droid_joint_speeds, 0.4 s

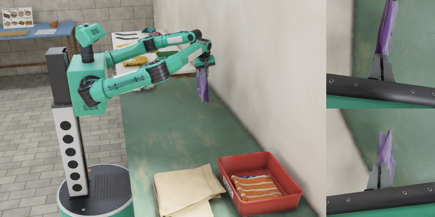R joints 113 23 -101 67 -66 80 131, 738 -103 304, 17 25 -95, -98 0 -17, 4. L joints 104 11 -82 60 94 -93 -40, 735 15 305, 17 -14 -98, -99 0 -17, 3. Torso joints 549. Base. Camera 262 -1810 968, 11 89 -45, 99 -14 -3

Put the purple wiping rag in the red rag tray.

[0.00, 0.00, 0.00, 0.00, 0.00, 0.00, 0.00, 1.00, 0.00, 0.00, 0.00, 0.01, 0.00, 0.00, 0.00, 1.00, 0.000, 0.011, -0.311, 0.008]
